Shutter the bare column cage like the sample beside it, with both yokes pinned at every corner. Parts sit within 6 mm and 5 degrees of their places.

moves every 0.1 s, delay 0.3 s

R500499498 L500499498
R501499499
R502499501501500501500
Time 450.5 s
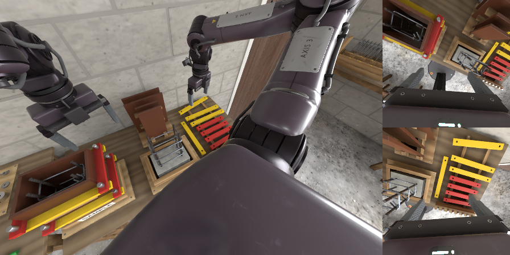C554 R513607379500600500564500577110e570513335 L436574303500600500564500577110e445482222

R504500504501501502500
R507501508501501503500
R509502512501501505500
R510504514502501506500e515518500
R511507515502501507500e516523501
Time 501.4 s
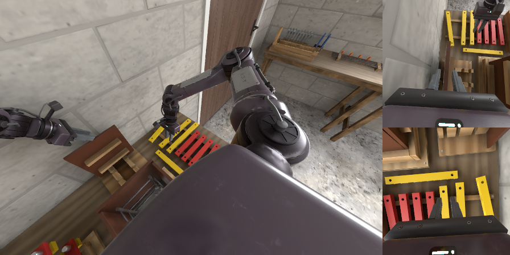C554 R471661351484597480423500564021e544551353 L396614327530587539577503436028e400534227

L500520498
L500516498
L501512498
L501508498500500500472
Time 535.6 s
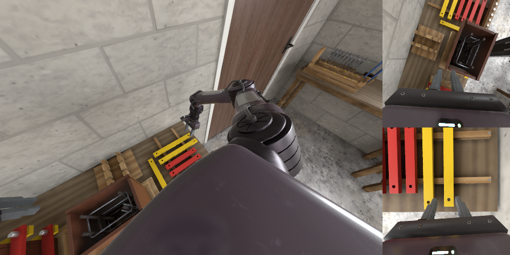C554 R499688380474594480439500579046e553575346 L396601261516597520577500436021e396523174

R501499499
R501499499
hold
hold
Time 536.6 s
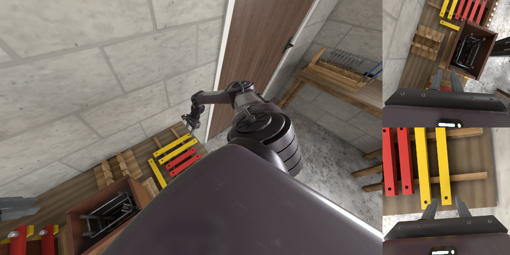C554 R499688382472594481443500582046e553576346 L396601261516597520577500436021e396523174

R499508497500499500500
R498517496
R498520496
R499518497
R500514498
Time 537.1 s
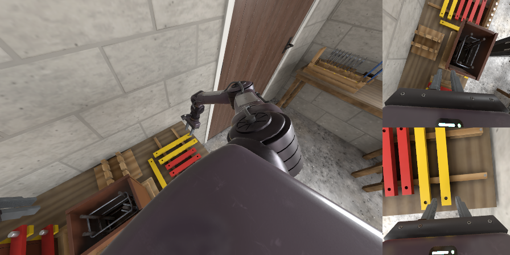C554 R499690382472594480443500582046e551577346 L396601261516597520577500436021e396523174

R501509499501500500460
R501504499501500500460
R501500498500500500460
R500499498
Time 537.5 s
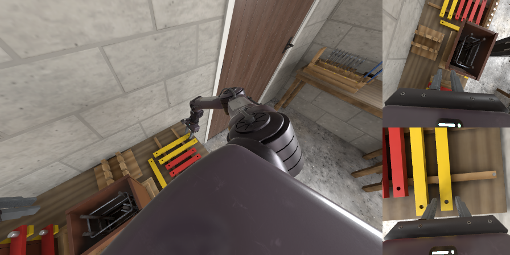C554 R498698381472594480443500582046e546582345 L396601261516597520577500436021e396522174

hold
hold
hold
R500498498500500500460
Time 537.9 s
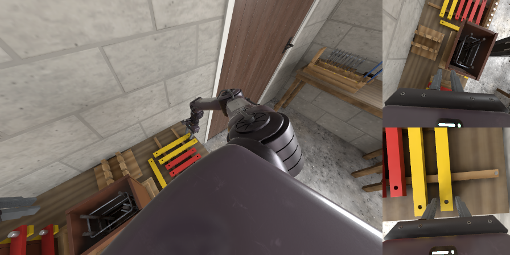C554 R498699382472594480442500582046e545583344 L396601261516597520577500436021e396523174

hold
hold
R500497499
R500487498
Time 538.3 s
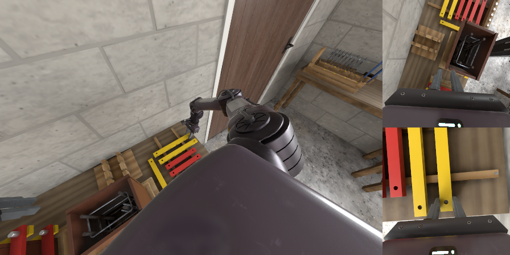C554 R498699381472594480442500582030e545583344 L396601261516597520577500436021e396523174

R497476495
R487472483500501501500
R475472469
R467475460500501500500
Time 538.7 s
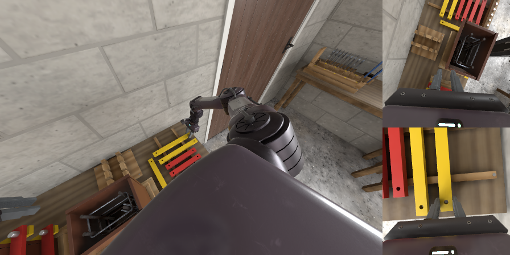C554 R498696381472594481443500582030e547582345 L396601261516597520577500436021e397523174

R463479457500502500500
R462481456499502501500
R462481456499501501500e493500502
R463482455499501500500e488502502
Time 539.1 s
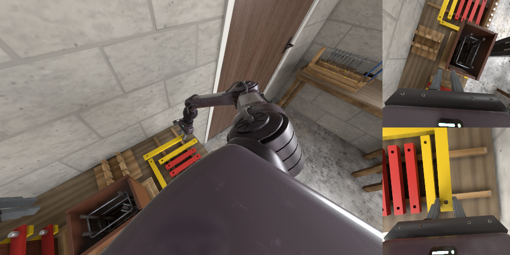C554 R486685368472594482444500583030e555576346 L396601261516597520577500436021e396523174

R463483455e485506501
R464484454499501501500e482509500
R465486453e479510500
R467489451
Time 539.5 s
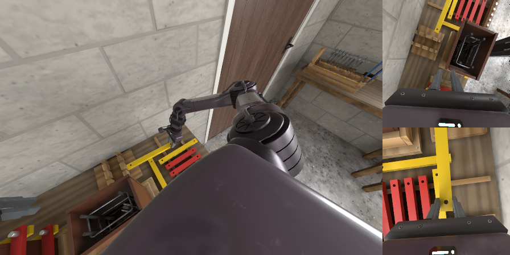C554 R470677349472594482447500584030e554576346 L396601261516597520577500436021e396523174

R469491449500498501500
R471494449500498501500
R475498450499498500500
R479501454499497500500
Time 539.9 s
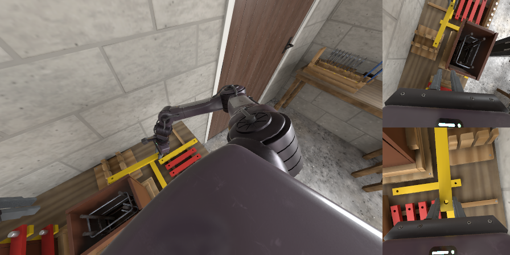C554 R454672328471594482447500585030e546580346 L396601261516597520577500436021e397522174

R483502460500497501500
R488502469500498501500
R492501478
R496501486499499500500
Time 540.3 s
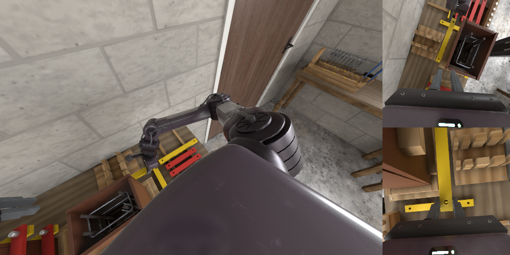C554 R443672307472594481444500583030e534587343 L396601261516597520577500436021e397522174

R499501492
hold
R501499499500500501500
R501499500
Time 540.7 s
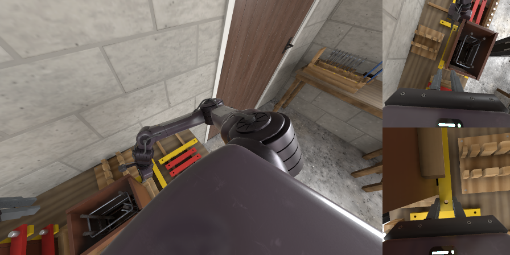C553 R440673299472594480442501582030e527590340 L396601261516597520577500436021e397522174

hold
hold
hold
hold
hold
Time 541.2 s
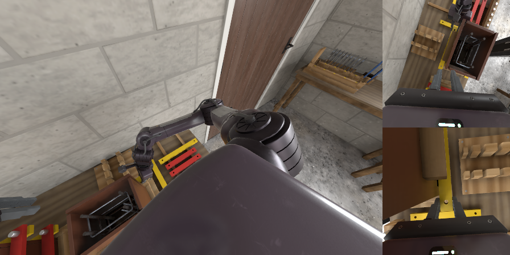C554 R440673298472594480442500582030e527591340 L396601261516597520577500436021e397523174

R502499501
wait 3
R502501498
R504503497501500500500
R505504496
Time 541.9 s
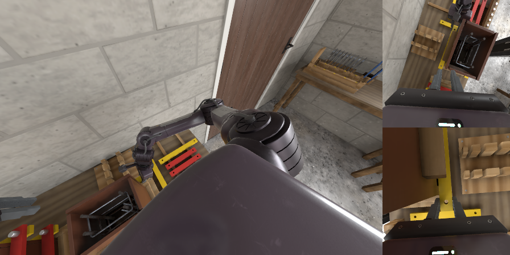C554 R440673299472594480442500582030e527591340 L396601261516597520577500436021e397523174

R505503496
R503503498e498498501
R502503499e497498501
Re497500499
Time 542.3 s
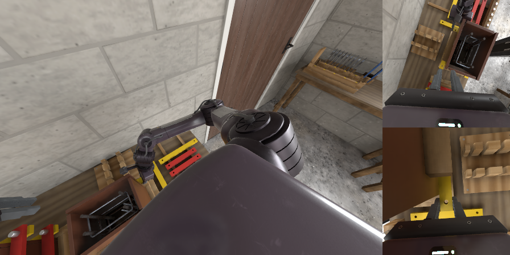C553 R441674297472594481442500582030e528591340 L396601261516597520577500436021e397523174

R501500499
hold
hold
R501499500500499500500
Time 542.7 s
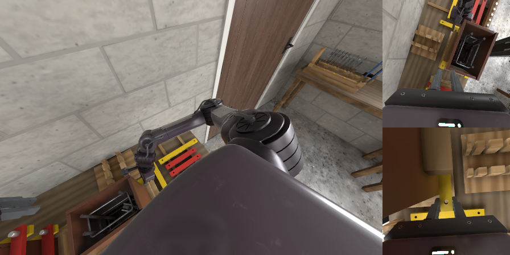C554 R442676297472594481442500582030e528591340 L396601261516597520577500436021e397523174

hold
hold
hold
R501500500500500500510
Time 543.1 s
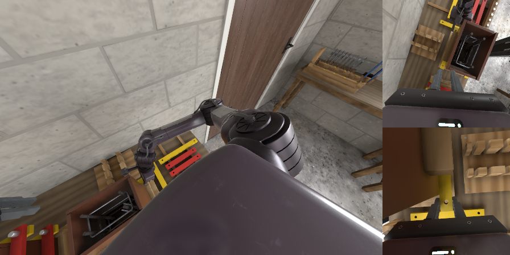C553 R442676297473594481442500581030e528591340 L396601261516597520577500436021e397522174

hold
hold
hold
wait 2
R505496502
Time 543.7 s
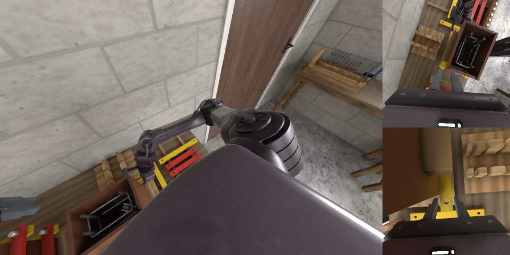C553 R442676297473594480442500581040e527591340 L396601261516597520577500436021e397522174

R513491507
R520489513
R525491516499500501500
R531496519499500502506
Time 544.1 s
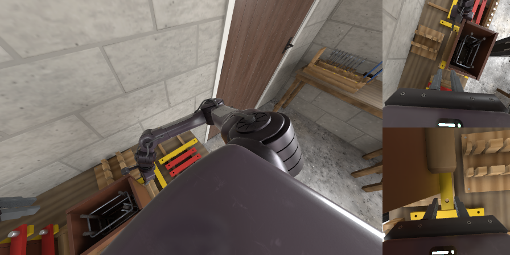C553 R443675298473594481442500581040e528591340 L396601261516597520577500436021e397522174

R539501523498500503500
R545506525497500503500
R548509526497500504500
R548511527498500504500
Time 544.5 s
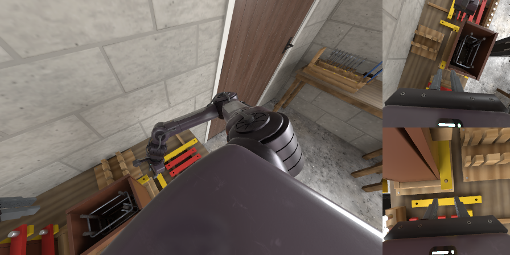C554 R455672306471593480442499581040e540586344 L396601261516597520577500436021e397523174

R548512527498500504500
R548513527497500504500
R548513527497501504500
R548512527497501504500
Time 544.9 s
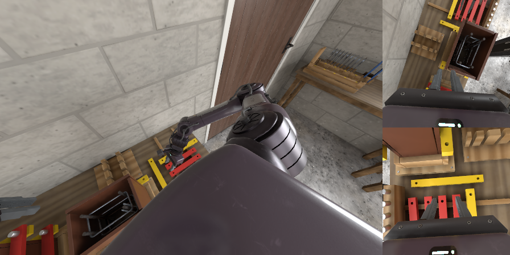C554 R475676318466591476442499581046e561576344 L396601261516597520577500436021e396523174

R548512526497500504500
R545512525498500504500
R539510521498500503500
R530507516498500502500
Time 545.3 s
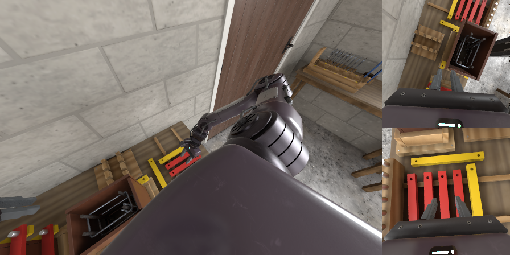C554 R496682330460587472442500582046e574566341 L396601261516597520577500436021e396523174

R520505511499500502500
R513503506
R508501503
R504501501500500500500
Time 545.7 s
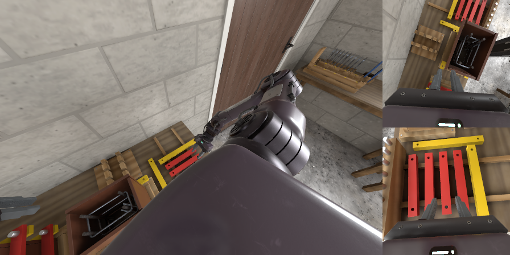C554 R512686339456584469442500581046e578562339 L395601261516597520577500436021e396522174

hold
hold
hold
hold
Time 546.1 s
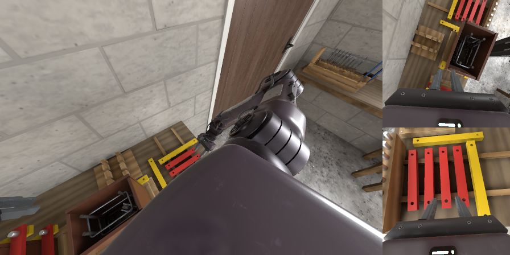C554 R515687340455584469442499581046e578562339 L396601262516597520577500436021e396522174

hold
hold
hold
R500499498
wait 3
R500508498500501500500
R499517497499501500500
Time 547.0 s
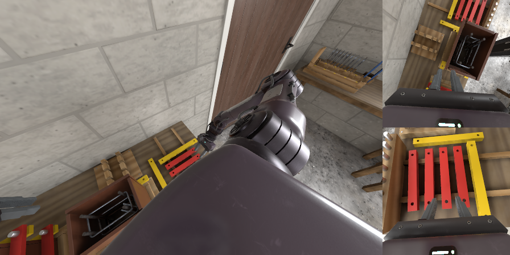C554 R515687340455584469442499581046e578562339 L396601261516597520577500436021e396522174

R498520497
R499518499
R500514499e491511502
R501510498501500500460
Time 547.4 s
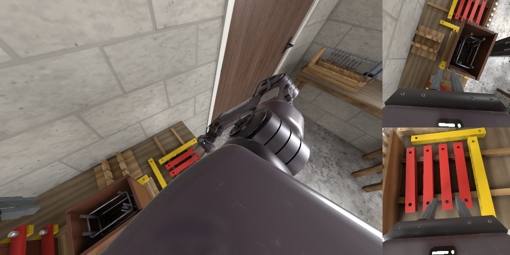C554 R514692340455584468443500582046e577565339 L395601262516597520577500436021e396522174

R500504499501500500460
R501501499500500499460
hold
R500499499500500500469
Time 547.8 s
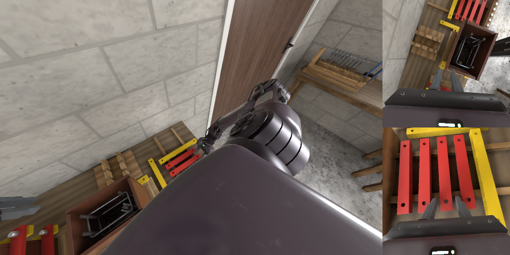C554 R514698339455584469443500582046e574570340 L396601261516597520577500436021e396522174

hold
R500497499
R500488499
R498478498500498500500
R488468495500492501500
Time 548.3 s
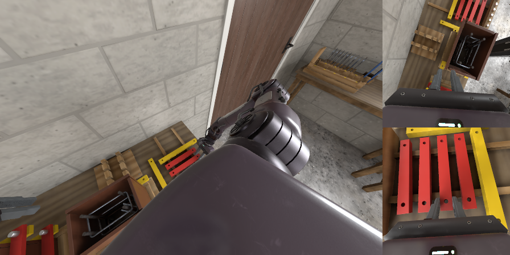C554 R514698339456584469443500582030e574571340 L396601261516597520577500436021e396522174

R477463491500484501500
R469463489500479500500
R465465487499476500500
R464467485499475500500
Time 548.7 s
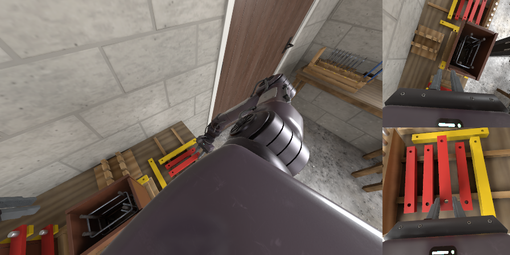C554 R512690339457584467438500579030e576565340 L396601261516597520577500436021e396522174

R464469485500475500500
R464472483500474500500
R464475481499474500500
R463480479499475500500
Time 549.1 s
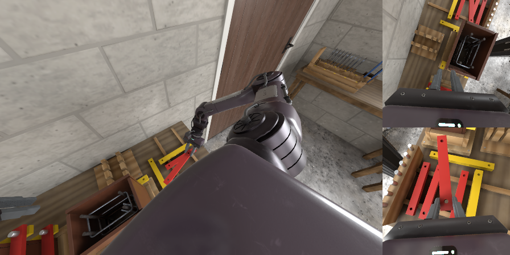C554 R498674334471584454415500553030e570566343 L396601262516597520577500436021e396522174

R463484476500476500500e442509509
R462489473500476500500e435499507
R461494471500475500500e427493502
R460500469500476500500e423491494
